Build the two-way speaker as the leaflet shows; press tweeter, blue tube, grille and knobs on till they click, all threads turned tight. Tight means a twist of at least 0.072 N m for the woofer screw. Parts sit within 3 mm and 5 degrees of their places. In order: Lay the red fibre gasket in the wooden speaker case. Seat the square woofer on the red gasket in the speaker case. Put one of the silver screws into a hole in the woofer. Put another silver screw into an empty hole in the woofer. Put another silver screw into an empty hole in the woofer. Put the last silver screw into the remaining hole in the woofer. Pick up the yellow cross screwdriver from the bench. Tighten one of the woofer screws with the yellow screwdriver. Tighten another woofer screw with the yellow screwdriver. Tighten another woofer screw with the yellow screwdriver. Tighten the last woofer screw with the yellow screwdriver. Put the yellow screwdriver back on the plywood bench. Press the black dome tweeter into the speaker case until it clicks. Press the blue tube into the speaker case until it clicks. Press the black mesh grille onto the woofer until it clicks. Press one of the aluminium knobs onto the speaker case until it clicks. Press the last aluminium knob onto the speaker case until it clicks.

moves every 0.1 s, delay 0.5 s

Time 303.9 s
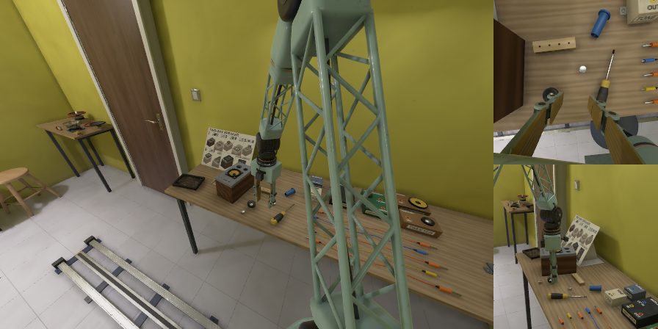C532 R521657407502600499577498436066e527472349 E476533

hold
hold
hold
R500508500
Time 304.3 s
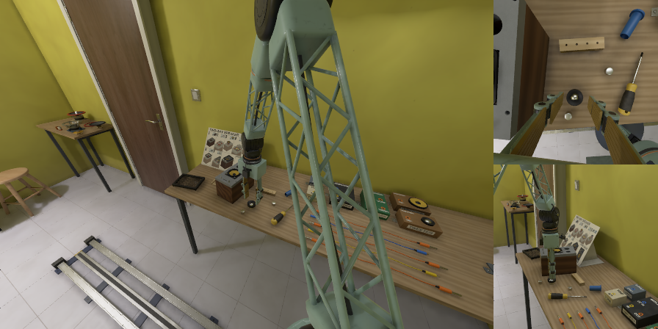C532 R505662417502600499580498440066e519478356 E476532

R500516500
R500519500
R500515500
R500509500
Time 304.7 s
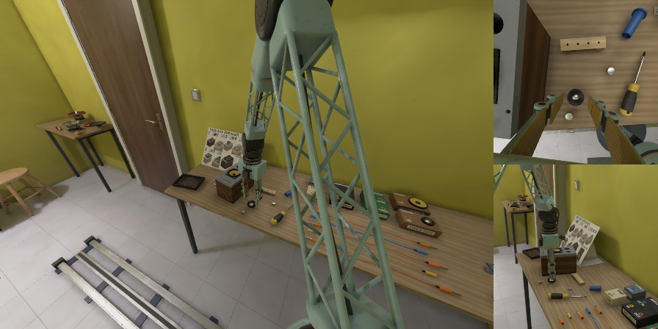C532 R505662417500600500580500440066e519477356 E476532

hold
hold
R500500500500500500472
hold
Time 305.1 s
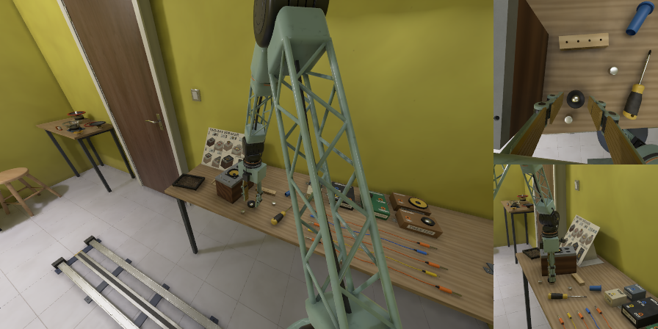C532 R505667417500600500580500440066e518480360 E476532

hold
hold
hold
hold
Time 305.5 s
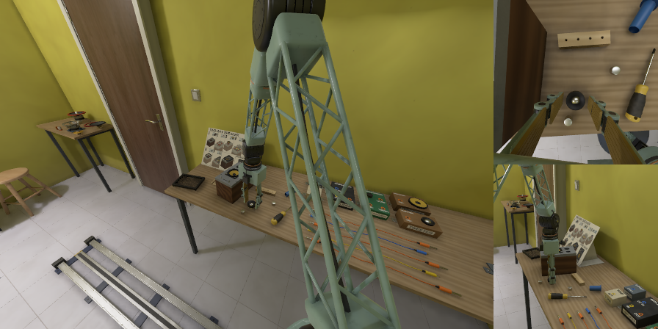C532 R505670417500600500580500440066e518482361 E476532

hold
hold
hold
hold
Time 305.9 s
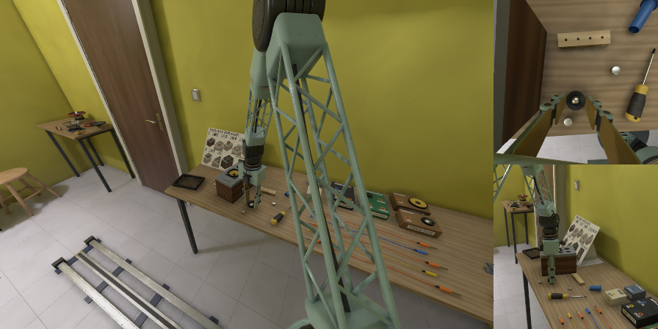C532 R505670417500600500580500440049e518482361 E476532

R500489500
R500476502
R501460510501502500500
R503450519501503500500
R503443523501503500500
R501442528502504500500
R497445533502505500500
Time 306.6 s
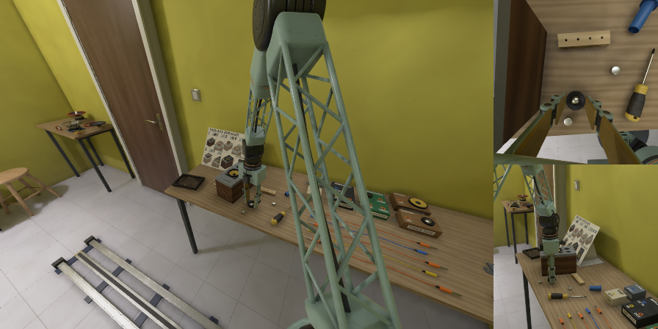C532 R505668417500600500580500440048e518481360 E476532

R492450538502504501500
R484465547
R476482553500499501500
R470501557498497500500
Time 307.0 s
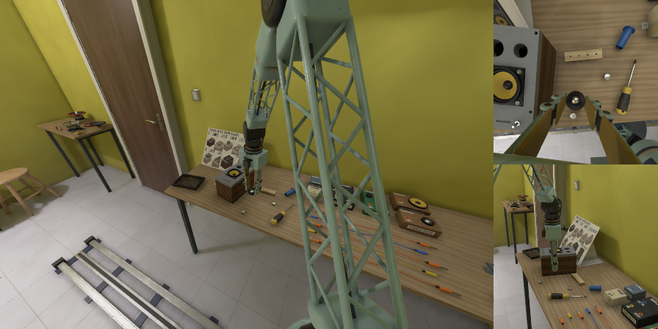C532 R506647424500600502578501437048e522472348 E476532

R468512555499495500500
R470519550500495500500
R475518541501495500500
R485516524
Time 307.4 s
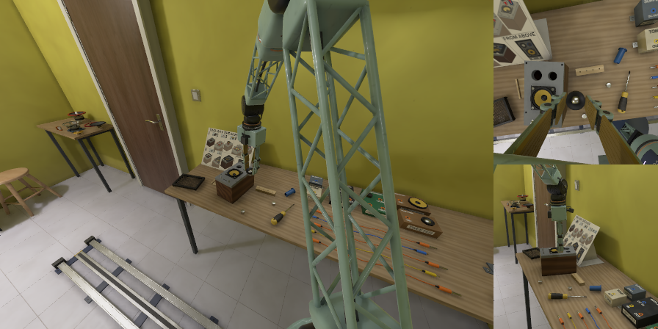C532 R502625441499600504574503433048e523470346 E476532

R495512508
hold
R500502499
R500501499
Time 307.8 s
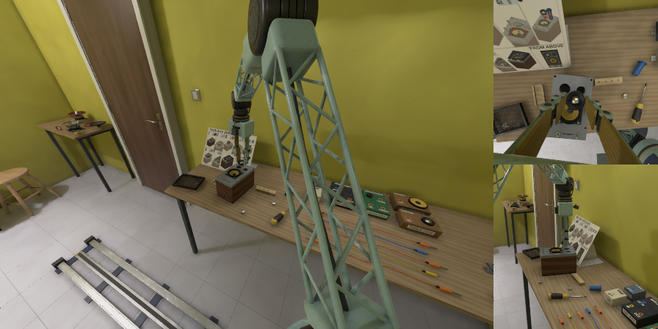C532 R490628464501600498578498438048e514486365 E476532

hold
hold
hold
R500501500
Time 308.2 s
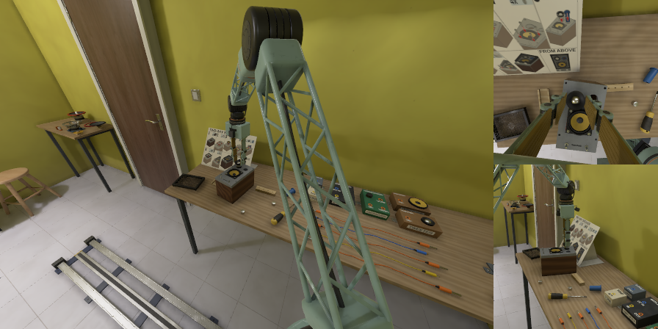C532 R486633470500600500580500440048e512491370 E476532

R501503500499500500500
R501505500
R500505500
R500505500
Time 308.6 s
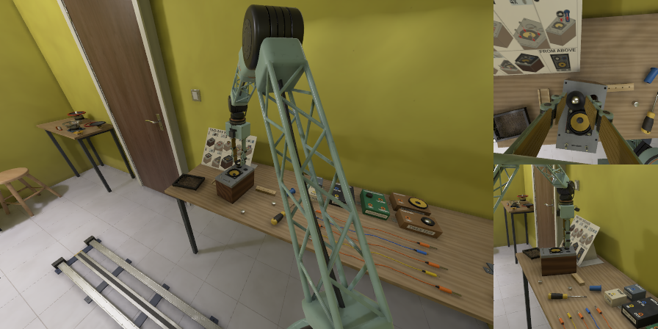C532 R486633470500600500580500440048e512491370 E476532

R500505500
R500506500
R500506500
R500506500
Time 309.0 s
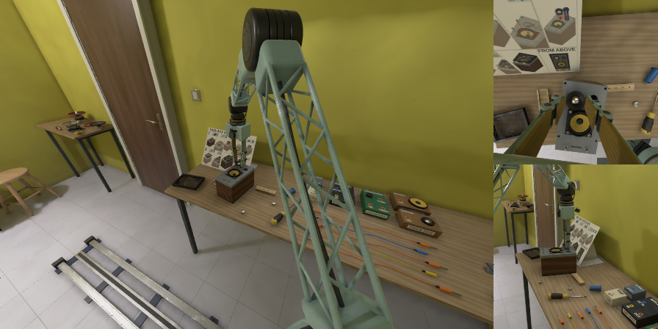C532 R486634470500600499580500440048e512492371 E476532

R500505500
R500505500
R500505500
R500506500
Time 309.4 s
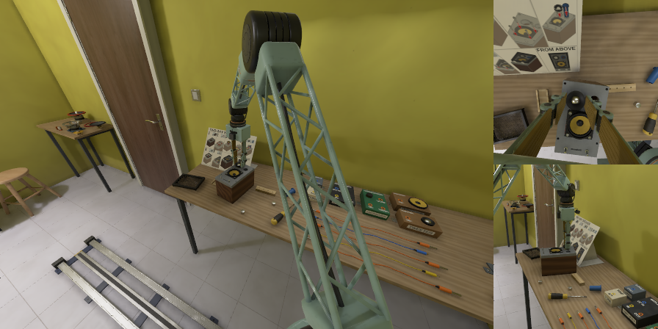C532 R486637470500600499580500440048e512493372 E476532

R500508500
R500511500
R500513500
R500515500
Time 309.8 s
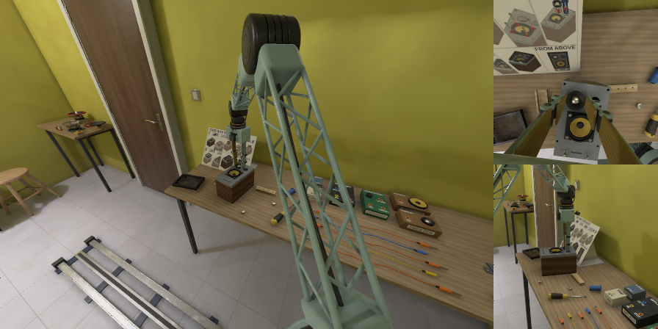C532 R486639470500600499580500440048e512494373 E476532

R500518500
R500520500
R500520500
R500501501
hold
R500501500
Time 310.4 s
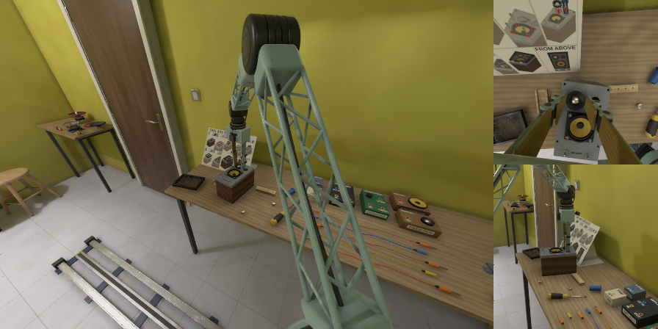C532 R486639471500600500580500440048e511494373 E476532

hold
hold
hold
R500506500
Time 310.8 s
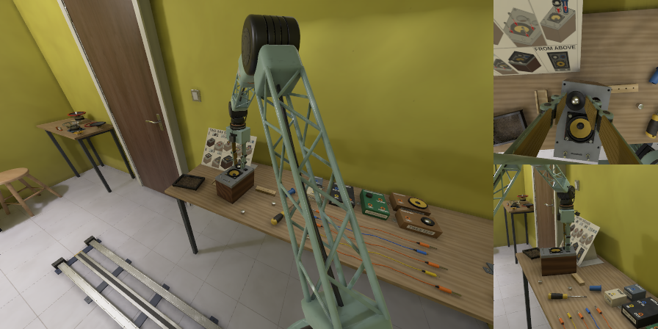C532 R486639470500600500580500440049e512494372 E476532

R500509500
R500512500
R500515500
R500517500
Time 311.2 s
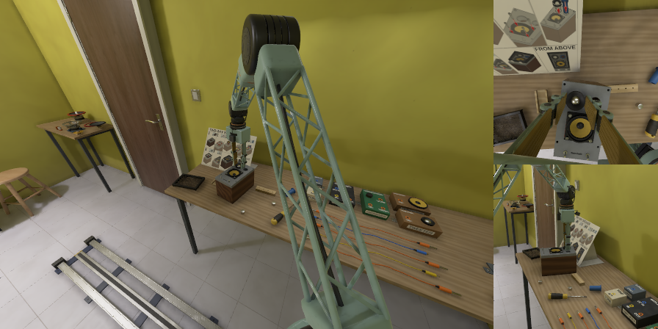C532 R486639470500600500580500440048e512494373 E476532

R500519500
R500519500
R500520500
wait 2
R500516500
